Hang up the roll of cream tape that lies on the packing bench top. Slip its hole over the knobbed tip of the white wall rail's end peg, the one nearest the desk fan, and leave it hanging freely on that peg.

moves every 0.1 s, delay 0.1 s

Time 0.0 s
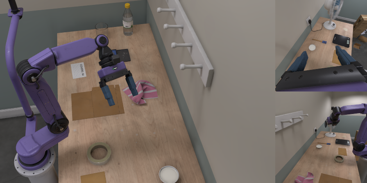C547 R493714436539565435423485438094e416678434

hold
R496508502502501501500
R489522506504501502492
R482535510507502502500
R479543512509503502472
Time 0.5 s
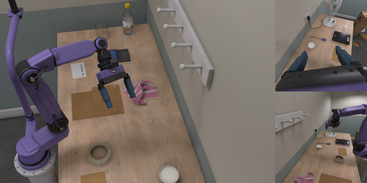C547 R490720438537568437422486439090e415678434

R478547512510503503500
R478549512510503504482
R479550511510503504500
R480550510510503504496
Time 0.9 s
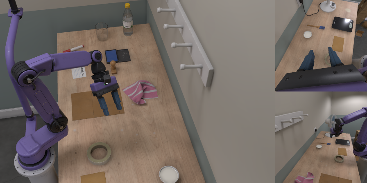C547 R480742443531578446420491441048e412678433

R481550509511503504500
R482551508511503504500
R487540506508502503500
R493524503505501502500
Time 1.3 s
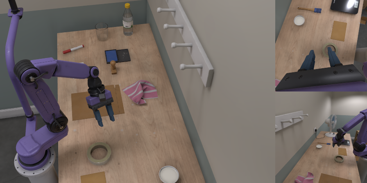C547 R472764446524587457418495443044e414678434

R497515501504501501500
R497512500503501501500
R497512501502501501500e501499509
R498513501502501501500e498499516
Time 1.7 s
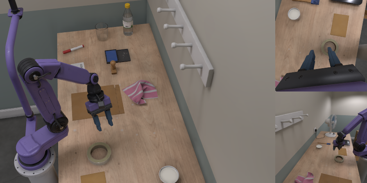C547 R471771446522590461417496444044e417677436

R498513501502500501500e497499520
R498512501502500500500e496499522
R497515500503501501500e499500522
R497523499505501502500e509501521
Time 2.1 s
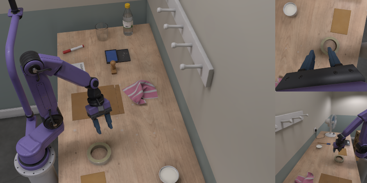C547 R470777447520591464417497445044e416677444

R497530499506502502500e519503519
R498532498506502501500e525505514
R500530496505502501500e528507508
R500525496505502502500e526508503
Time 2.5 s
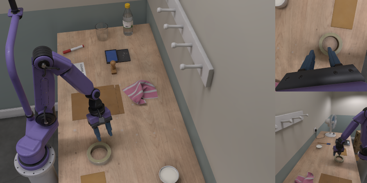C547 R469792446516595473415499447044e427679453

R500514498
hold
hold
hold
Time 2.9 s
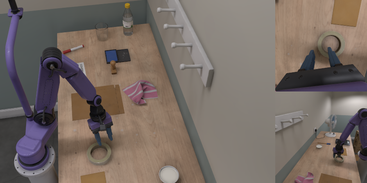C547 R469795445515596475415500448044e430680453

hold
R504511496
R506522493500499499500
R504524494e530513501
R503520496e525512500
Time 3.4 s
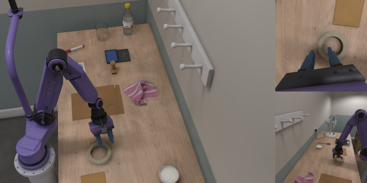C547 R470800444516596475415500448044e436683454

R502514497
R502510497500500500460
R501506498500500500460
R500504499500500500460
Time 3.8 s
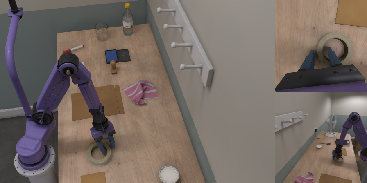C547 R471807442516596475415500447044e445688454

R501502500500500500460
R501501500500500500481
hold
hold
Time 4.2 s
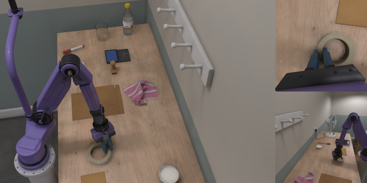C547 R471808442516596475415500447019e445688454

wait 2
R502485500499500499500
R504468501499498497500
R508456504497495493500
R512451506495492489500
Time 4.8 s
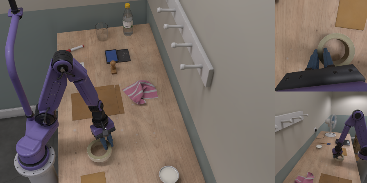C547 R473799442520595474416503446019e440683453

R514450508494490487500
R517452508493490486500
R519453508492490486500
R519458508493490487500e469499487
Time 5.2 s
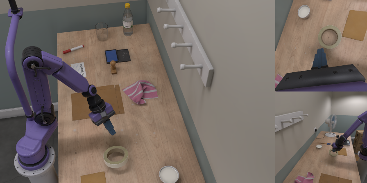C547 R479777446542586471427514434000e415677450

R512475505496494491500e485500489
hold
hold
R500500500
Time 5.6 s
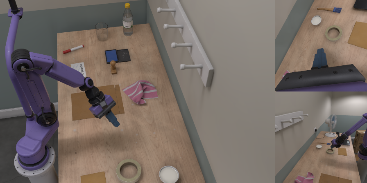C547 R483768448553579470433518428000e407677447

hold
hold
R507506491501500503500
R514513482502501506528
R518519476503501509500
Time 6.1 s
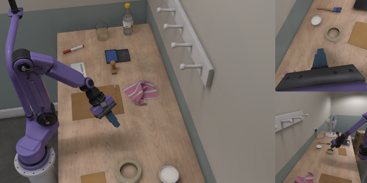C547 R486770445550581471432516428000e412677447

R520523473503501510540e542502501
R521526471503501511540e548505500
R520529472503501511540
R518530475503501510510
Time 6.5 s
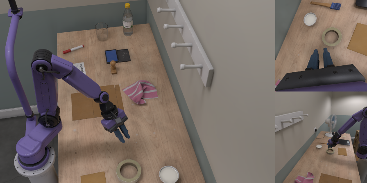C547 R495781433536590474429508430043e433679446

R515530480503501509500
R511528485502501508500
R507523491502501506500
R503513496501500503500
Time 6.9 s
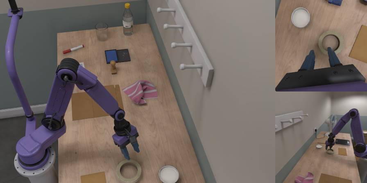C547 R500792426524594477428501431044e449683441

hold
R500499500500500500500
hold
hold
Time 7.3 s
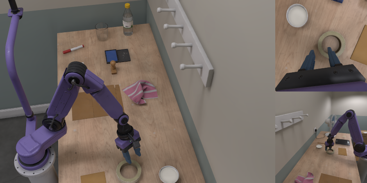C547 R501796425521595478427500431044e453684440

R503511497
R506522494
R506524495
R504519496
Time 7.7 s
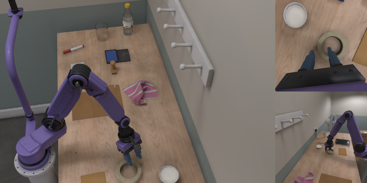C547 R503801423521595478427500431044e458687439

R503513497
R502509498500500500460
R501506498500500500460
R501503499500500500460
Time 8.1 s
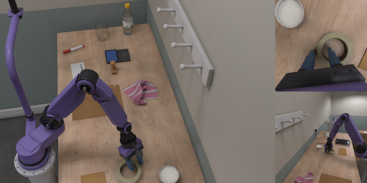C547 R504807422521595478427500431044e463692439

hold
R500501500
R500500500500500500480
hold
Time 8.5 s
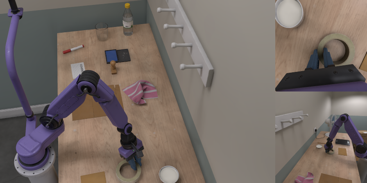C547 R504808422521595478427500431019e463693438

hold
hold
R500486501500500499500
R501470503499498497500
R503459506497496493500
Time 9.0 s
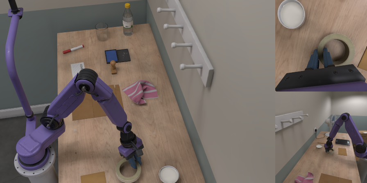C547 R505801422524595478428501430019e459688439

R505453509496494489500
R506452512495492487500
R506454513495492486500
R507455515495491485500
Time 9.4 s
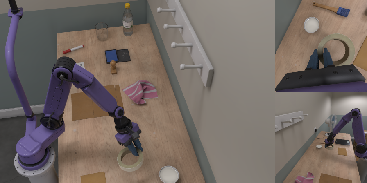C547 R507783427541588475436508424019e443681442

R507456515495491485500
R508457516495492485500
R509458517495492485500
R509458517495492486500
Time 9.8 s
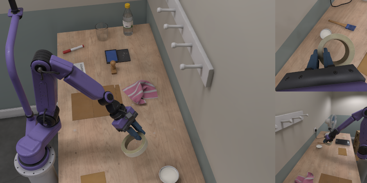C547 R510762435566572477452517414019e421677448

R509458517495492486500
R509459518495491485500
R510459518495491485500
R510460519495491485500
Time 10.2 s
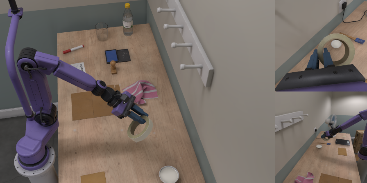C547 R514746442581556482465520408019e412677448

R510460518495492485500
R510460518495492485500
R511461518495491485500
R511462518495491485500
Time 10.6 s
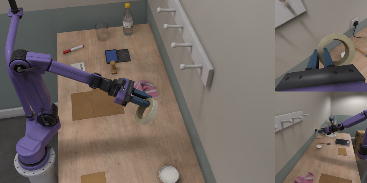C547 R519726451594533491484518403019e405677445

R511461518495491485500
R512461518495491485500
R512463518495491485500
R512463517495492485500
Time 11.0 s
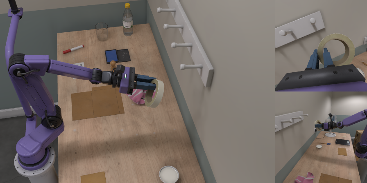C547 R523711458599513501499514401019e406678442

R513463516495492485500e514500483
R513464515495491485500e518500479
R513466512495492486500e519500481
R511472509496493489500e518499484
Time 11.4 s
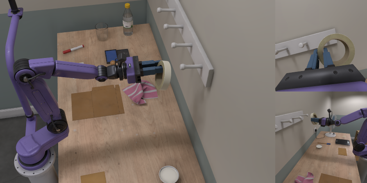C547 R529693466598489515515504401019e414678433

R509478506497495491500e515499487
R505488502498497495500
hold
R500500500
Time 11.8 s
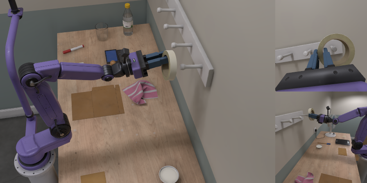C547 R532687467596481520521500402019e418678430

hold
R502500500
R512502501500501499500e515498500
R523504502e528498499
R528505503e533498499
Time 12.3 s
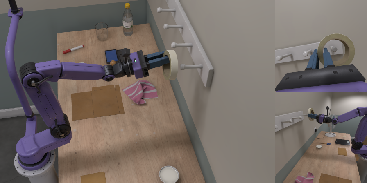C547 R534688467596481520520500402019e421677430

R529505503e533500499
R528507503e532501499
R526510503e530502502
R520512502e523503504
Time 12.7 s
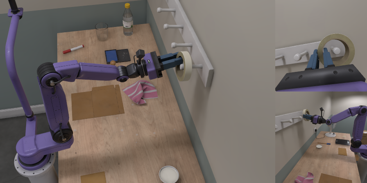C547 R548691469596480519520500402019e439677430

R512513500e516502504
R506512499e509502502
R502510499e505501501
R500508500e503501501
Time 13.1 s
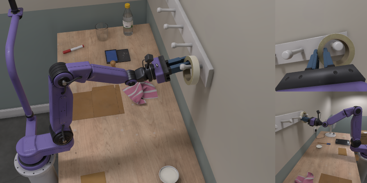C547 R553696469596480519520500402019e444678432

R499506500e502500501
Re501500500
R500502500500501501500
hold
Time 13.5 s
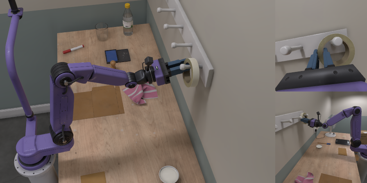C547 R553698469596480520520500402019e444678432

hold
R500502500500500500521
hold
hold
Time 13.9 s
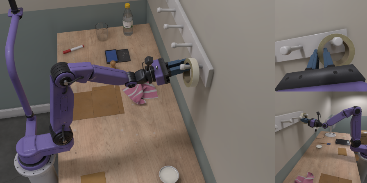C547 R553698469596480519519499402019e444678432

hold
R498500499
R491501498
R482503497
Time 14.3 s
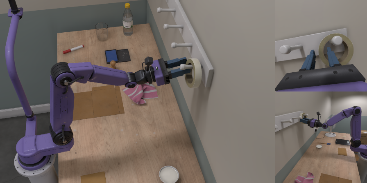C547 R553699469596480519519500402040e444678432

R472504496
R464505494500500500526
R459505493
R458503492500500500540e469500477
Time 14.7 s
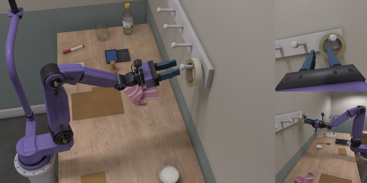C547 R541700467596480519519500402040e435677428

R464502493500500500540e475502474
R472501494500500500540e481502479
R485501497500500501524
R496500499
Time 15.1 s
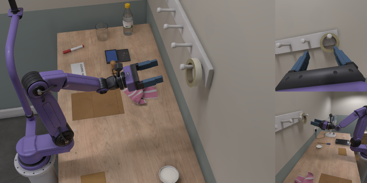C547 R525702464596480519519500402080e423678419

hold
hold
hold
hold
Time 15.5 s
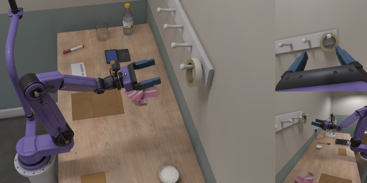C547 R524702463596481519519500402094e422678418

hold
hold
hold
hold
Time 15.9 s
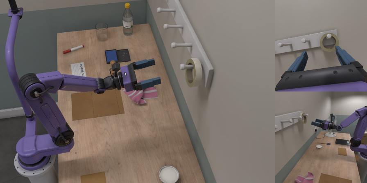C547 R524702463596481519519500402094e422678418

hold
hold
hold
hold
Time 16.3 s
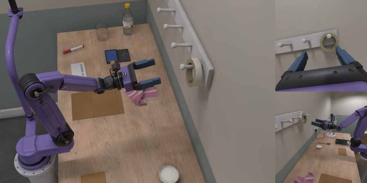C547 R524702463596481519519500402094e422678418

done
